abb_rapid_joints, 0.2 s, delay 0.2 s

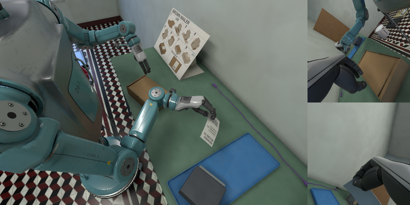R joints 32 9 -51 88 -67 -89 82, 572 -191 983, 64 -53 -56, 43 -36 83, 0, tips 15 41 124, 21 52 126, 4 52 125. L joints 14 43 -14 120 73 -72 -50, 402 194 940, 22 -10 -97, -18 97 -14, 20, tips 15 -29 124, 21 -64 126, 4 -64 125. Torso joints 355. Base. Camera 284 -424 1467, 15 59 -79, 96 -28 -2
T_ROB_R: MoveAbsJ [31.8,9.1,-50.6,87.6,-66.9,-89.2,82.0], vmax, fine, tool0;
T_ROB_R: g_MoveTo 0.0;
T_ROB_R: Set_thumb [15.4,41.1,123.8];
T_ROB_R: Set_index [21.3,52.1,125.7];
T_ROB_R: Set_middle [3.6,52.4,125.3];
T_ROB_L: MoveAbsJ [14.4,43.2,-14.0,120.2,73.4,-72.0,-50.0], vmax, fine, tool0;
T_ROB_L: g_MoveTo 20.0;
T_ROB_L: Set_thumb [15.2,-29.1,123.9];
T_ROB_L: Set_index [21.1,-64.1,125.7];
T_ROB_L: Set_middle [4.3,-64.1,125.3];
Set_torso [354.8];
Set_base [0.0,0.0,0.0];

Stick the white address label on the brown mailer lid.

T_ROB_R: MoveAbsJ [31.7,9.1,-50.7,87.8,-66.8,-89.2,81.9], vmax, fine, tool0;
T_ROB_R: Set_thumb [16.3,49.0,121.4];
T_ROB_R: Set_index [20.4,45.4,123.3];
T_ROB_R: Set_middle [3.9,49.6,123.9];
T_ROB_L: g_MoveTo 20.5;
T_ROB_L: Set_thumb [14.9,-28.7,124.4];
T_ROB_L: Set_index [21.1,-64.3,125.7];
T_ROB_L: Set_middle [4.2,-64.0,125.3];
Set_base [-1.9,-1.3,12.8];
